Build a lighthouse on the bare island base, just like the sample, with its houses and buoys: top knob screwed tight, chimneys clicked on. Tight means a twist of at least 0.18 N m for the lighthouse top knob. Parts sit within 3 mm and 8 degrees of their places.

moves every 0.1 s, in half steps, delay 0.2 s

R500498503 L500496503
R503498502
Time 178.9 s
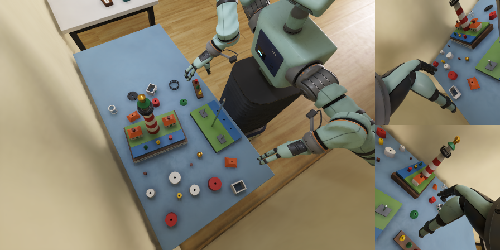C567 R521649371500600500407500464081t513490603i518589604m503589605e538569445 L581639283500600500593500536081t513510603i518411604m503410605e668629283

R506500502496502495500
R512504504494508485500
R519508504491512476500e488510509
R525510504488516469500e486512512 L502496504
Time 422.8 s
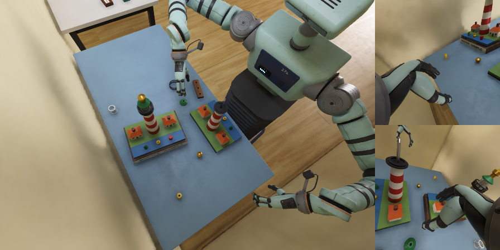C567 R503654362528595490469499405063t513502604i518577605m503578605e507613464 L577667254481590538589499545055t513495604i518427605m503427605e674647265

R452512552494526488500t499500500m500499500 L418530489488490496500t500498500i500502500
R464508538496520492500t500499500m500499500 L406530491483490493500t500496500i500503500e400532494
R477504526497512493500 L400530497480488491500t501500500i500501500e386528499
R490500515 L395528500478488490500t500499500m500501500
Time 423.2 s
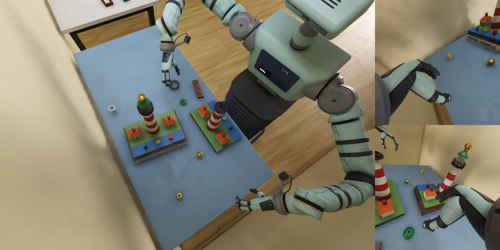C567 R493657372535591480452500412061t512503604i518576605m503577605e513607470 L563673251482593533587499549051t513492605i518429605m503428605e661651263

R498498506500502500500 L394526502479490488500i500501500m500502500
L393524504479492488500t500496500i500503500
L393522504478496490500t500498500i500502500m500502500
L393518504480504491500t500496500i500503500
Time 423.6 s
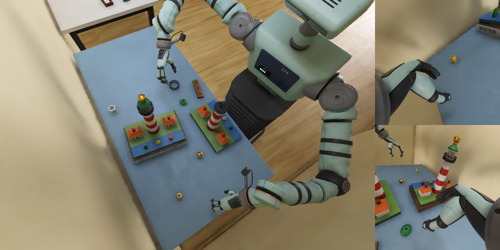C567 R489658375537590477447500415061t513503604i518576605m503576605e515605471 L537681250491598516583498556048t513491605i518430605m503430605e629655264

L396516503483512493500t500491499i500506499m500504499
L405518504486518495500t500499500i500501500m500501500
L419522505489520498500t500502500m500501500
L452528503493514500500
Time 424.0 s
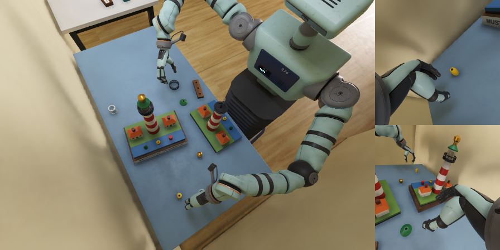C567 R489658375537590477447500415061t513503604i518576605m503576605e516605471 L516685250498600505585499553041t513486604i518434605m503432605e609652271

L482528502496506502500
L498518499499502502500
hold
L503498502
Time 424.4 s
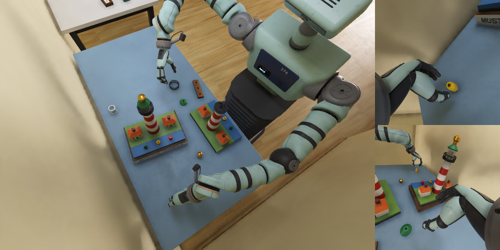C567 R489658376537590477447500415061t513503604i518576605m503576605e516605471 L503691250500600500590500544042t513488604i518434605m503433605e596649280

hold
hold
hold
hold
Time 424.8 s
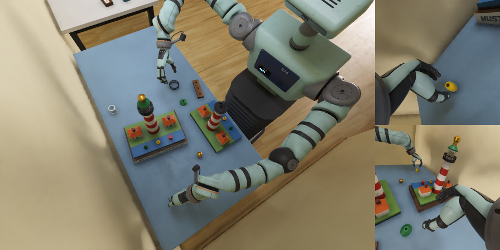C567 R489658376537590477447500415061t513503604i518576605m503576605e516605471 L503692250500600500590500544042t513488604i518434605m503433605e595649281

hold
hold
R506496499 L507496500
R507496497
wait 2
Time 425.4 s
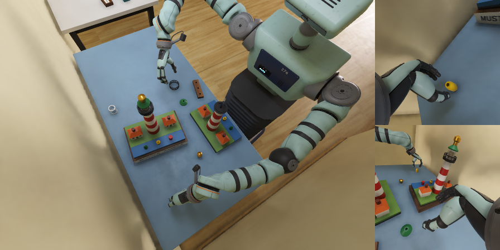C567 R490658375537590477447500415061t513503604i518576605m503576605e516605471 L503692250500600500590500544042t513488604i518434605m503433605e596649280

hold
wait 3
L502514504t500499500i500501500
L502534508t500495500i500503500m500502500
L500538510t500498500i500502500
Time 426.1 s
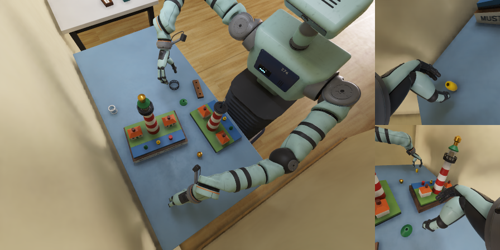C567 R490658375537590477447500415061t513503604i518576605m503576605e515605471 L503693250500600500590500544042t513488604i518434605m503433605e596649280

L500530507t500494500i500507500m500507500
L502516504t500489500i500511500m500512500
L504504501t500492500i500508500m500509500
Lt500496499i500503499m500501499
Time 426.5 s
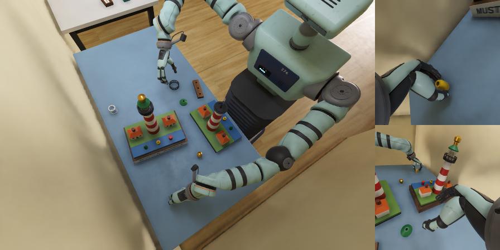C567 R490658375537590477447500415061t513503604i518576605m503576605e515605471 L502701251500600500590500544033t513483604i518439605m503438605e594652283

Lt499500500i500502500m500502500
Lt500497500i500504500m500505500
Lm500504500
Lt500496500m500505500
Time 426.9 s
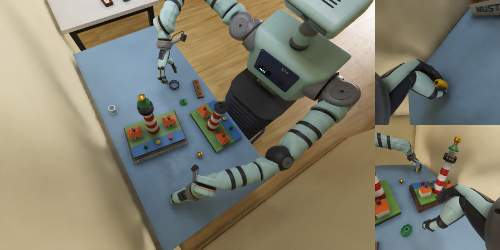C567 R490658375537590477447500415061t513503604i518576605m503576605e515605471 L502701251500600500590500544020t513477604i518445605m503444605e594652283

L504498501t500501500i500499500m500505500
Lt500498500i500502500m500501500
Lt501493498i500505499m500500499
Lt501491498
L504494501m500501499
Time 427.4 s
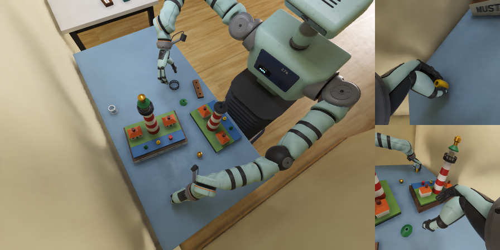C567 R490658375537590477447500415061t513503604i518576605m503576605e515605471 L502701251500600500590500544017t513477605i518446606m503449606e594652283

L504476501t500492498i499505498m500502499
L505452503t500492498i499506498m500503499
L511426512t500491498i499507498m501504499
L518410527
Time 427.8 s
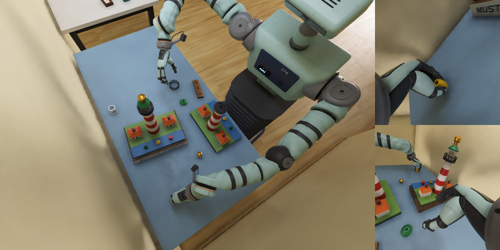C567 R490658375537590477447500415061t513503604i518576605m503576605e515605471 L502700251500600500590500544015t513475604i518447606m503447605e594652283

L530412548t501489497i500507498
L541422564t501488496i500508497e534494468
L545428572t501487496m500504498
L545432575
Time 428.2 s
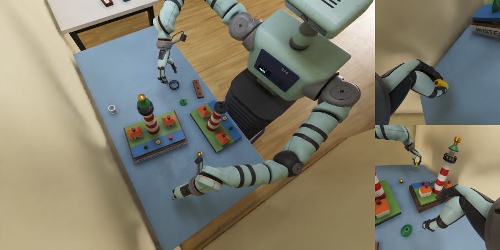C567 R490658375537590477447500415061t513503604i518576605m503576605e515605471 L507681259500600500590501544015t512475604i518448605m504448605e602649275

L544434577
L546434578
L547432576
L546432578
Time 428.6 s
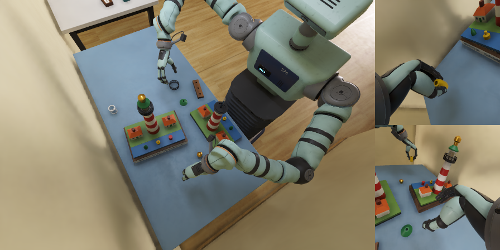C567 R490658375537590477447500415061t513503604i518576605m503576605e515605471 L515668274499600499590501544014t512474604i518448605m503448605e606648271

L546434578
L546434578
L546432578
L546432578
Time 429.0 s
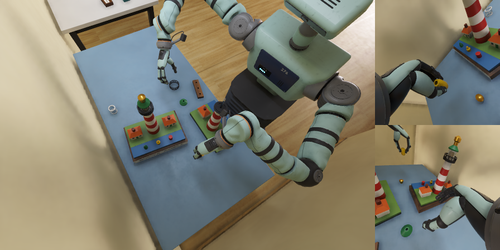C567 R490658375537590477447500415061t513503604i518576605m503576605e515605471 L524654291499600499590501544014t512474604i519448605m503448605e607640269

L546432578
L546432578
L547432576
L547434576t502488497e490412525
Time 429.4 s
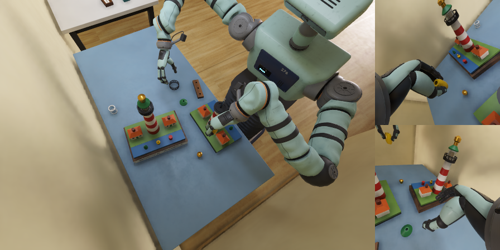C567 R490658375537590477447500415061t513503604i518576605m503576605e515605471 L534640308499600499590501544014t512474604i519448605m503448605e605624269

L541446574e487426530
L533460569e484438533
L520488552
L506510531
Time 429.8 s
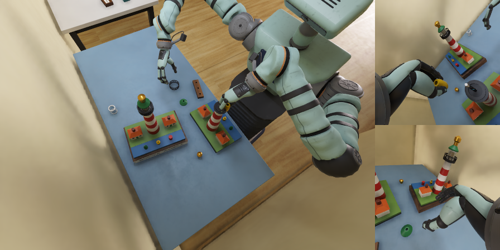C567 R490658375537590477447500415061t513503604i518576605m503576605e515605471 L543627324500600499590501544014t513474604i519448605m503448605e603604274

L501510513
hold
hold
hold
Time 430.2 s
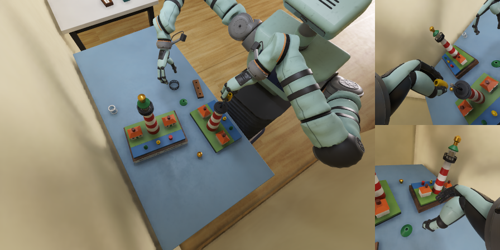C567 R490658375537590477447500415061t513503604i518576605m503576605e515605471 L544628332500600500590500544014t513474604i519448605m503448605e600600278

hold
hold
hold
hold
hold
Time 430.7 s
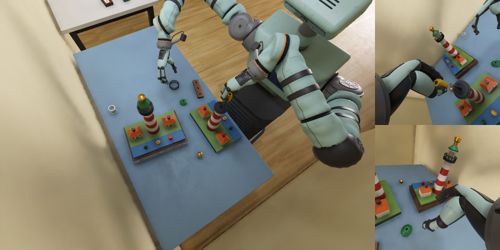C567 R490658375537590477447500415061t513503604i518576605m503576605e515605471 L544628332500600500590500544014t513474604i519448605m503448605e600600278

L503498499
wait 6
L499500509499500502500
L495504518
L498506513
L501506506
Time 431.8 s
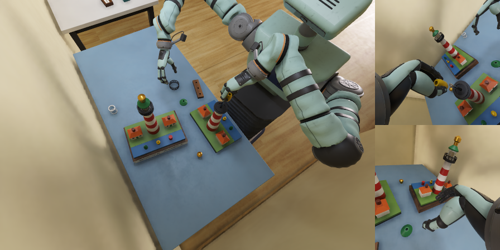C567 R490658375537590477447500415061t513503604i518576605m503576605e515605471 L544628333500600500590500544014t513474604i519448605m503448605e599600278

L503508499500500500500
L504508498
R503496499 L504504501
hold
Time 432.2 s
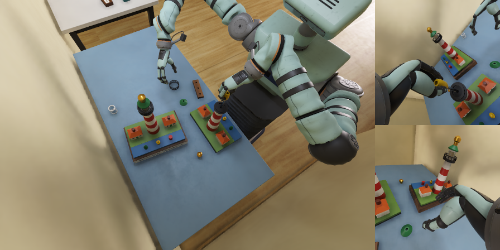C567 R490658375537590477447500415061t513503604i518576605m503576605e515605471 L543630334500600499590500544014t513474604i519448605m503448605e598601279

hold
hold
L503506499
L504514498
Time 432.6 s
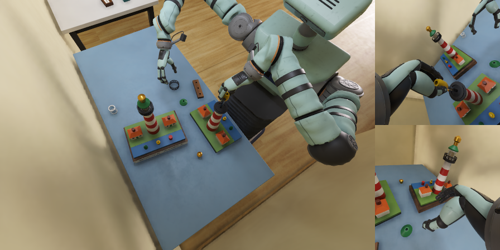C567 R490658375537590477447500415061t513503604i518576605m503576605e515605471 L543631335500600499590500544014t513474604i519448605m503448605e598601279

L504516498e495526494
L503520499
L502532501
L503542499
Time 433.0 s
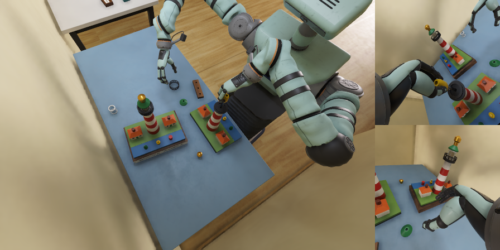C567 R490657375537590477447500415061t513503604i518576605m503576605e515605471 L543634334500600499590500544014t513474604i519448605m503448605e597603279

L503538499
L503530499
L504522501
L504514501
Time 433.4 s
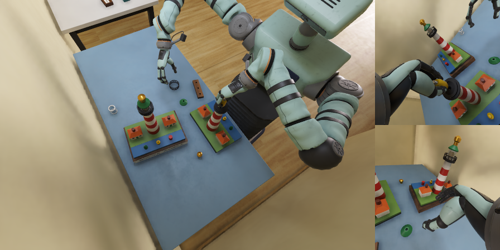C567 R490658375537590477447500415061t513503604i518576605m503576605e515605471 L543642334500600499590500544014t513474604i519448605m503448605e596609278

hold
hold
hold
Lt501494498i499504499m500502499
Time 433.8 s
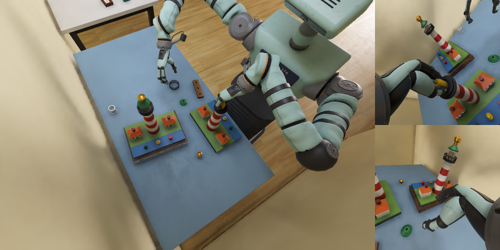C567 R490658375537590477447500415061t513503604i518576605m503576605e515605471 L543646334500600499590500544014t513474604i519448605m503448605e596612277

L503496499t500499500i500501500m500501500
Lt500501500i500499500m500499500
Lt500501500i500498500m500498500
Lt500502500i500498500m500497500
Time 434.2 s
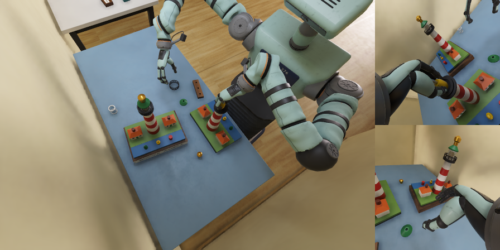C567 R490658375537590477447500415061t513503604i518576605m503576605e515605471 L543646334500600499590500544016t513476605i519448605m503448605e596612277

Lt500503500i500497500m500497500
Lt500508500i500491500m500492500
R500498500i500499500 L503494499t500508500m500492500
R482504497502506501500 L504478498i499494500e501500498
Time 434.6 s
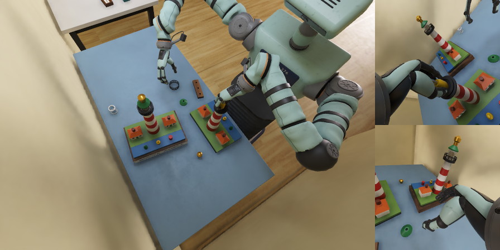C567 R490658375537590477447500415061t513503604i518576605m503576605e515605471 L543646334500600499590500544021t513478605i519445605m503444605e596612277

R460512492502514501500t500501500m500499500 L506464495t500500499i499500500m500499500
R437522486502522504500 L514460483502506501500t500501500i499498500m500498500
R418528482503530507500 L524464465505512503500t500502500
R410530479505532506500i500499500 L538486441511518505500t500503500i500496500m500497500
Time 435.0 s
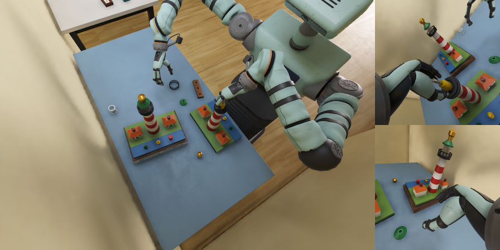C567 R481661373534591475439501421060t513503604i518575605m503575605e511610469 L544640333500600500591501542034t513484604i518438605m503437605e598609276

R409530481505532506500t500502500 L549508422518522505500i500498500e588604432
R409530481504534508500t500501500m500499500e465540456 L554520411521520505500t500503500i500497500m501497500e604622441
R409532481505534506500t500501500e465538449 L553522410523514506500e614616458
R408530482505532506500i500499500m500499500 L548524409524506507500t500504500i500496500m500496500e619606475
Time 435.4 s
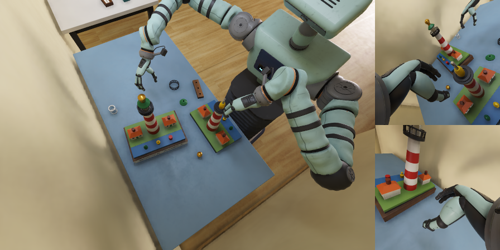C567 R462668369526592472424501435058t513504604i518575605m503575605e505618463 L552640320496599510595500530039t513486604i518435605m503435605e611621266

R406532481507532507500t500501500 L546526408527500507500t500502500i500498500m500498500e618596491
R406532481507534507500m500499500 L548524409527494507500t500504500i500496500m500497500e611584504
R407532480505534506500t500501500 L551524412525490505500i500498500e603570516
R407530480507532505500i500499500m500499500 L560520417521488505500t500504500i500497500m500497500e597554521
